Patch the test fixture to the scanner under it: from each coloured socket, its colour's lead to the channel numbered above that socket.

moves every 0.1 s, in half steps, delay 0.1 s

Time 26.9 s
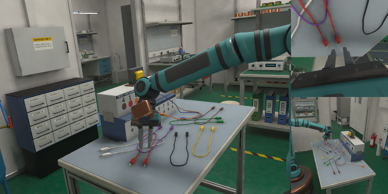C515 R492607449489588454597500477024

hold
hold
hold
R503498502
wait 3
R501504496488500504500
R500512493475498507500
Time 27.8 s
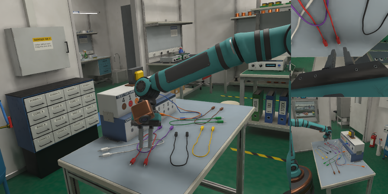C515 R492608450489588454597500477024

R498524489459496510500
R498532489450494511500
R500540490456496510500
R500544493473498508500
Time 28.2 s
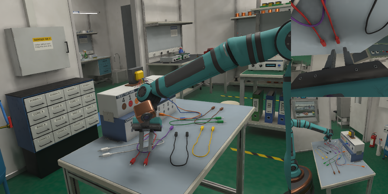C515 R491611448486576437598500479024

R501538496488498504500
R502530497
R503518500
R503506500500500500476
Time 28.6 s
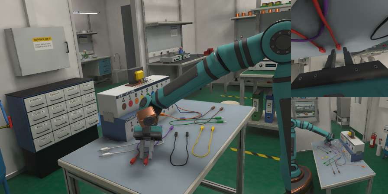C515 R491619447485567427598500480024

hold
hold
hold
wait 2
R500472500
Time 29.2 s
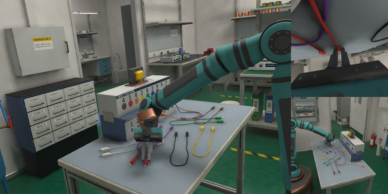C515 R491620447485567427598500480012

R502442501500504500500
R509404509500518500500
R516382516500536500500
R522380531499558502500
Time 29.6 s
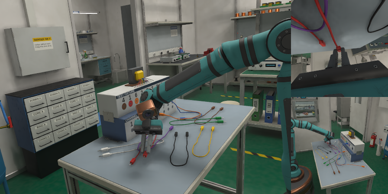C515 R491612448483567428597500477012

R526396540500574503500
R524420549500584503500
R521438554502586501500
R516458560500588500500
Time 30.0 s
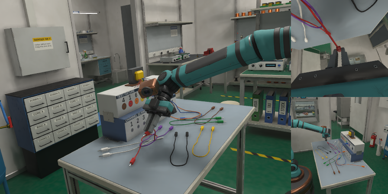C515 R496592455452567443576500435012

R510472566500588500500
R502490573502590501500
R495502577503590500500
R488518582503590500500
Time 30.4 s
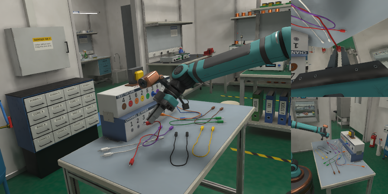C515 R497587467430567476532499405012

R483528586503588500500
R479536581503578500500
R477538574504568501500
R475540566504558501500
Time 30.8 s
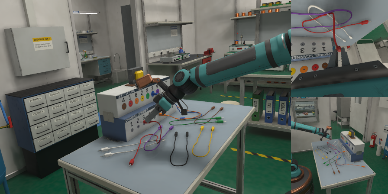C515 R494592482428568513481499402012

R476540559502550501500
R475542553502544501500
R471548551502538501500
R465554549502532501500
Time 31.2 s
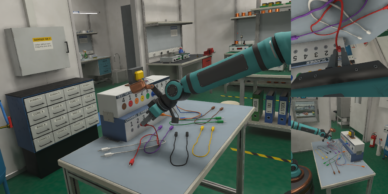C515 R489600493435567535452500412012

R467554543502522501500
R472548532500514500500
R483532517
R493514507
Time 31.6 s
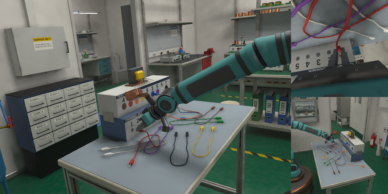C515 R483609500440567543441500419012

hold
hold
hold
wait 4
R495496504
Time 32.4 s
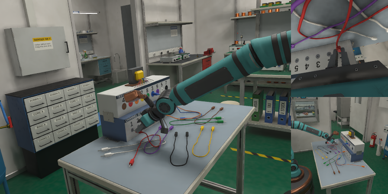C515 R483610501440567544441500419012

R489496509502500501500
R484496513
R484498513
R484498513
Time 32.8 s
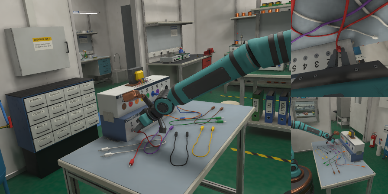C515 R480610502440567544441500419012

R484498513
R482498515
R482498515
R485498511
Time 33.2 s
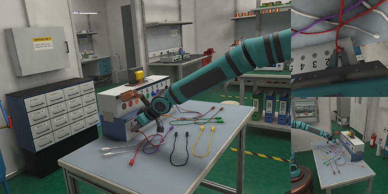C515 R478610504441568544441500419012

hold
hold
R497498505
R503498500503500502512
R504498498
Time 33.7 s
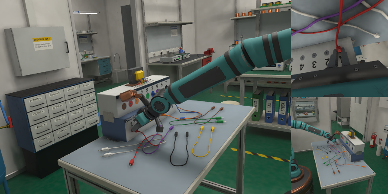C515 R478610504441568544441500419014

hold
hold
R505492496
R509474494
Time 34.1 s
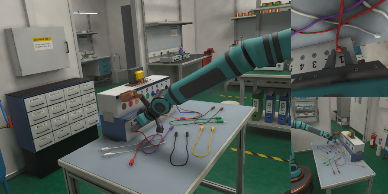C515 R478610504441567544441501419024

R520450492498504499500
R542432500495520497500
R560430516491540491500
R571450538486560488500
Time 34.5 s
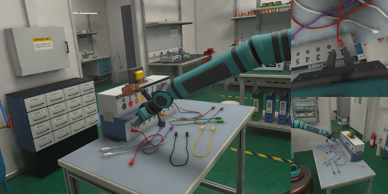C515 R483602503444569547436500424024

R572476558483574486500
R571496570482582487500
R571504572481584489500
R571506572479584492500
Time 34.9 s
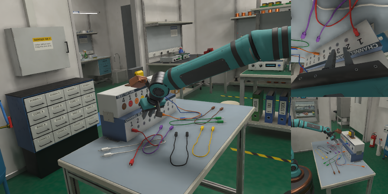C515 R495598513473578557409499458024

R570508571477582494500
R564520565478578497500
R556530556480568498500
R541540539487548498500
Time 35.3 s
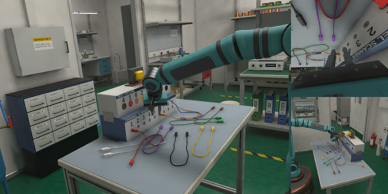C515 R506601525502586551400499506024

R525544523491528499500
R511530508
R505514503500504500500
hold
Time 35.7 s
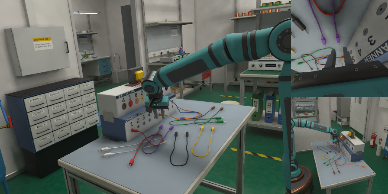C515 R511607529511588545403500523024

hold
hold
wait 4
R502510501515504496500
R502522504530508492500
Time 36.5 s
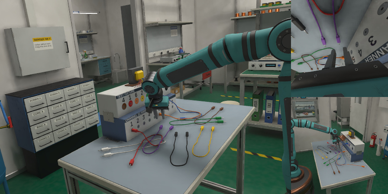C515 R511608530511588546403500523024

R502542504537508489500
R501552506533508491500
R502554504521504495500
R502542501
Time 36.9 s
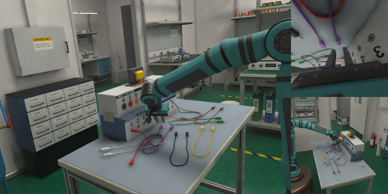C515 R511614531518577561404500528024

R503522500503500500500
R503508500500500500476
hold
R501498498500500500500
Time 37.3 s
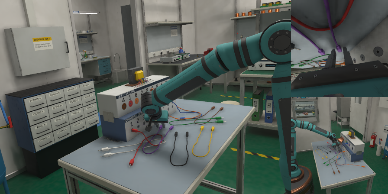C515 R511620531519575564404500529022

hold
hold
hold
R502470501
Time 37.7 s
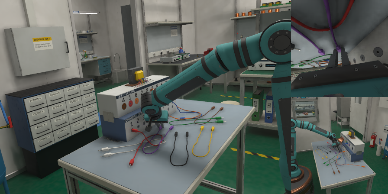C515 R511620531519574564404500529012

R503438500500498500500
R509396501500490500500
R516368502500480500500
R523350506502468501500
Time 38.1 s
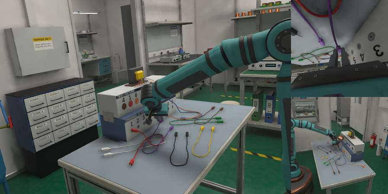C515 R511608531517575564403501525012

R530346506502458501500
R533344509502450501500
R538346512500444500500
R538354515502440501500
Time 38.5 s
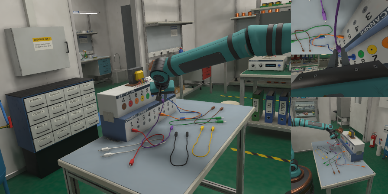C515 R516581532500575567400501499012

R539364518502438501500
R537386524502436501500
R535410530500436500500
R529452542500438500500
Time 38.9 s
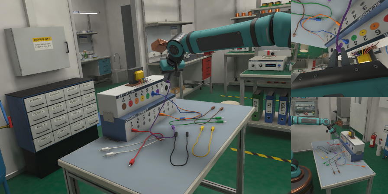C515 R522560535478575563406500466012

R521496557502438501500
R512540570502442501500
R501580582502450501500
R487602584500462500500
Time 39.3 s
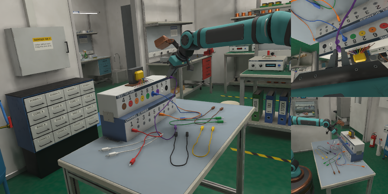C515 R526559547454575548428500431012

R472606581500474500500
R464594568500484500500
R463570549
R469544530500496500500
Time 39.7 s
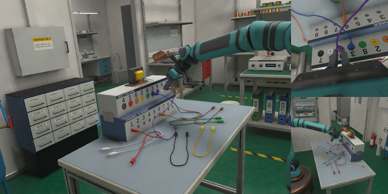C515 R522576560447575541439500421012

R481518513
hold
hold
hold
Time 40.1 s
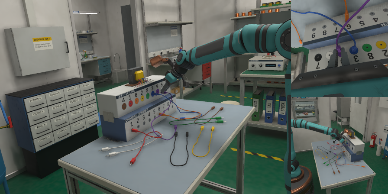C515 R518582564447575540440500420012

hold
R501498498
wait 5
R501496496
hold
hold
hold
R493498503502498501500
R488496506
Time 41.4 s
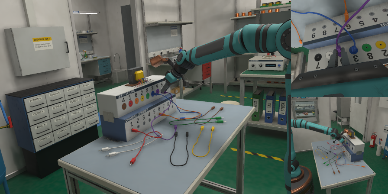C515 R518582564447575540440500420012

R483496510
R483496510
R483498510
R482498512
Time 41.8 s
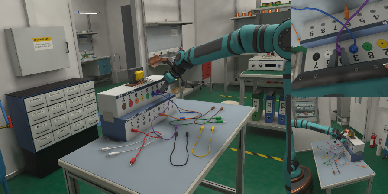C515 R516582565446575540441500419012

R480498511
R482498512
R483498510
hold
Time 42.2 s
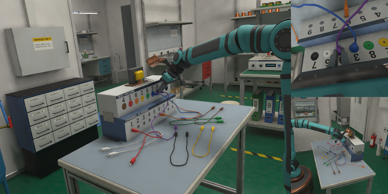C515 R514581567447575539441500419012

hold
R497498500502500504500
R500498497502500504512
R502498497
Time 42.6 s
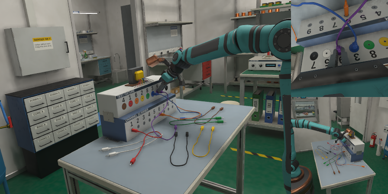C515 R513581567447575539441500419012

hold
hold
R503492495
R509474491
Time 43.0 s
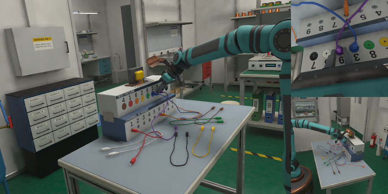C515 R513582567446574539441500419024

R520456485501496498500
R547456472497480493500
R571476462494462488500
R589518460492444484500
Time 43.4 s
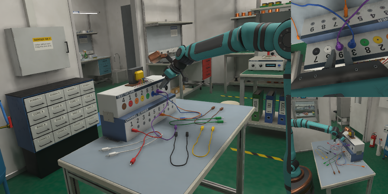C515 R518576564445576535447501415024

R594554461491430479500
R591590464492426477500
R585608470495430477500
R569614475495444482500
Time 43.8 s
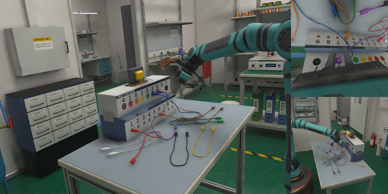C515 R534586558446584509485501401024

R551608480498458486500
R532588486497474490500
R516566492499486494500
R506536495
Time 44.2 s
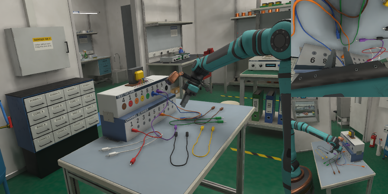C515 R543604555452588496509500400024

hold
hold
hold
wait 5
R498502499499504512496
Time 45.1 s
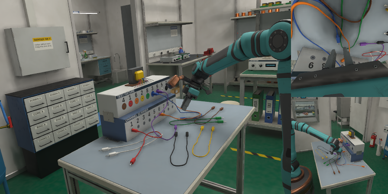C515 R543608555453588495510500401024

R496510499497508525500
R494522498498512540500
R493532500497516549500
R494540501500514542500
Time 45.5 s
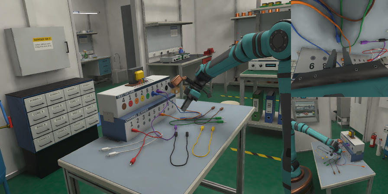C515 R543609555445583495508500400020

R499544502500510527500
R498540499501504513500
R500530497
R500518497
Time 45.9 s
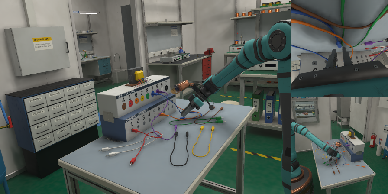C515 R542617555426568500500500400020

R500506497500500500480
hold
hold
hold
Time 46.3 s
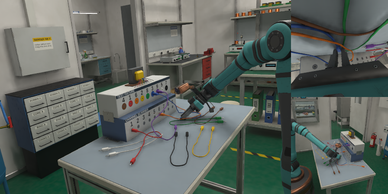C515 R542620555426567500500500400012

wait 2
R505474496
R509446494500502500500
R515410486500508500500
R515386476502514501500
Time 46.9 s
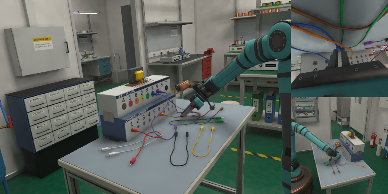C515 R542616555426567500500499400012

R507374459502520501500
R493376441501526498500
R471396423501534498500
R451418409500540500500
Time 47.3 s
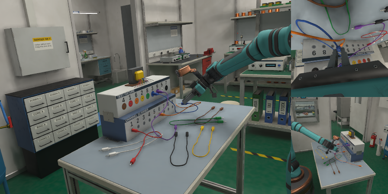C515 R544596549427567508488500401012

R430446402502540501500
R417466400502538501500
R405488406502536501500
R398500416502534501500
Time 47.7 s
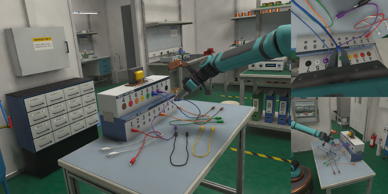C515 R531584531432568528462500407012

R387516435500530500500
R378528451499524502500
R378550475499520502500
R388570492500514503500
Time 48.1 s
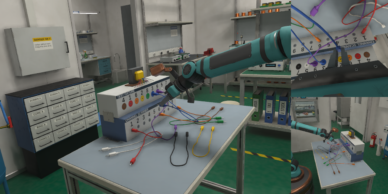C515 R510588520438568540446500416012

R419588504502508501500
R452596505500504500500
R482584502
R496564499
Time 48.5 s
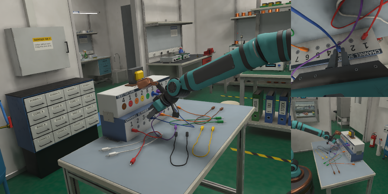C515 R497603520440568543441500419012

R501538498
hold
R503504500
hold
